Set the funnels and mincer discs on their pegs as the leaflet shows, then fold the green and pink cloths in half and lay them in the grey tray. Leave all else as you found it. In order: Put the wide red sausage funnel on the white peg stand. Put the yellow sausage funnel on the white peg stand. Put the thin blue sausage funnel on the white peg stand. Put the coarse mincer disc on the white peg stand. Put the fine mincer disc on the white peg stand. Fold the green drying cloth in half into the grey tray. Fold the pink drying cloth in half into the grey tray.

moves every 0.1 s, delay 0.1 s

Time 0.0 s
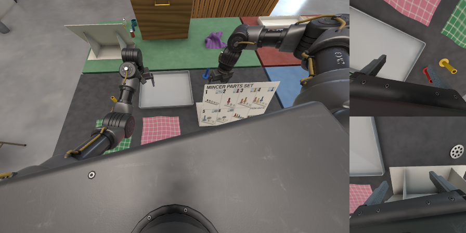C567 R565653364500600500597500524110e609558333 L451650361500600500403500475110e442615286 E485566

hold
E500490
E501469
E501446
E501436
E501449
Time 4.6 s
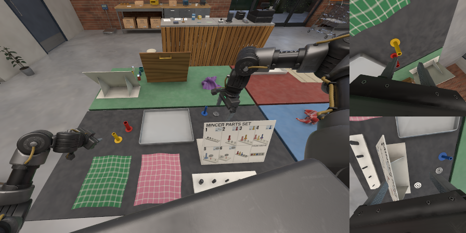C551 R568627356500600500482500598110e614536324 L383652332487582555424456548053e370618243 E486550

L456505475485513503500e460449488
L457506475485513503500e466452488
L456506475486514503500e473454491
R500499500 L457506474486514502500e478457493
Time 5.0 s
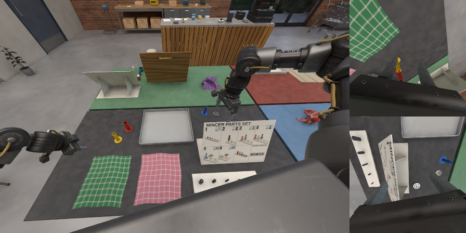C551 R567627355500600500477500597110e614536323 L366654322490591539437464568053e353598239 E486550

L457506474486514501500e483462496
L457505474486514501500e487465499
L457505474486514500500e491469503
L457505475486515500500e494472507
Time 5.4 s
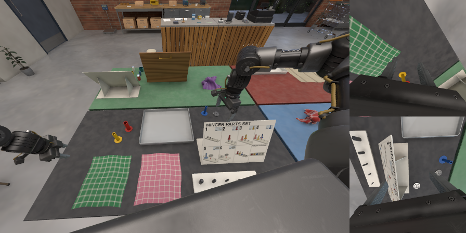C551 R567626355500600500477500597110e614536323 L349657312495597523452478585053e346583237 E486550

L458506475487515499500e497478512
L458506475487514499500e501487515
L463510477489512499500e503495516
L472515483492509499500
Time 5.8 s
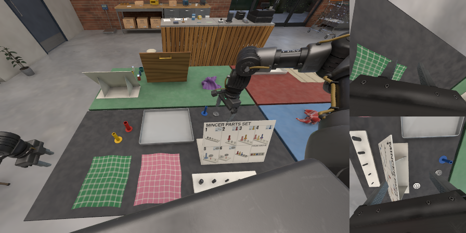C551 R567626355500600500477500597110e614536323 L331659302499600506470494595053e344574241 E486550

L483519490495506499500
L493518496498502500500
L499512498
hold
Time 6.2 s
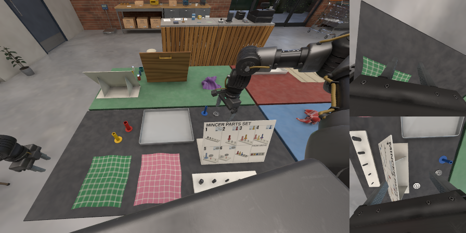C551 R567626355500600500477500597110e614536323 L325666298501600500476500597053e347575246 E486550

R500500499
L500500500
hold
hold
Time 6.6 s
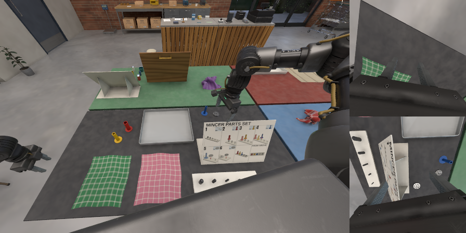C551 R567626355500600500477500597110e614536323 L325666298500600500476500597053e346576246 E486550

B500500495
B500500484
B500500468
R503500500 L502499502 B500500453
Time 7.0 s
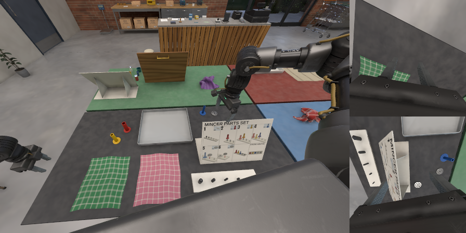C551 R567626355500600500477500597110e614536325 L326667298500600500476500597053e347576245 E486550

B500500440
R503501500 L503498502 B500500433
R502501499 L502499501 B500500430
L501500500500501500500 B500500430
